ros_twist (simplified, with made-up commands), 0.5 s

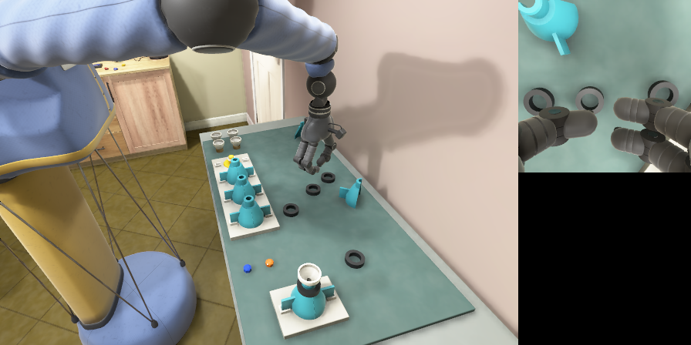R 815 -218 138, 0 0 -100, -85 -53 0, 13, tips 0 -18 159, 15 17 160, -15 17 160. Base. Camera 551 -953 668, 9 81 -58, 99 -16 -6

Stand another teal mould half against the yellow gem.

twist: {linear: {x: 0.145, y: -0.020, z: -0.058}, angular: {x: 0.02, y: 0.01, z: -0.25}}
gripper: {position: 0.013}
thumb: {thumb_x: 0.000, thumb_y: 0.000, thumb_z: 0.000}
index: {index_x: 0.000, index_y: 0.000, index_z: 0.000}
middle: {middle_x: 0.000, middle_y: 0.000, middle_z: 0.000}
cmd_vel: {linear: {x: 0.000, y: 0.000}, angular: {z: 0.000}}
